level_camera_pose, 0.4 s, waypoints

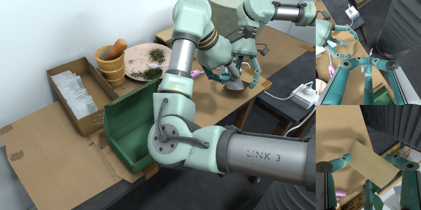R 266 552 636, -15 83 -54, -22 -56 -80, 89, tips 0 -52 147, 45 26 147, -45 26 147. L 195 437 525, 54 83 11, 48 -20 -85, 2, tips 0 9 145, 8 -5 145, -7 -4 144. Base. Camera 619, -1 72 69, 100 2 0
R566638409485583446478444420089t500500500i500500500m500500500 L549609381554583511548480415002t500500500i500500500m500500500 B500500500

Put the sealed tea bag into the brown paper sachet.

R567637412475572436473431433087i499499500m502500500 L556606392554583512549480415001t500499499i497502498m503501499
